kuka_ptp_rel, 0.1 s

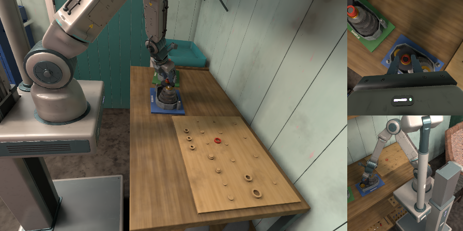R joints -4 35 39 125 72 -20 -81, 473 307 906, 40 30 -87, 58 -81 -1, 33. Torso joints 536. Base. Camera 262 -574 1341, 24 77 -59, 97 -19 15

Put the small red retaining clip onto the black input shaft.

; hold
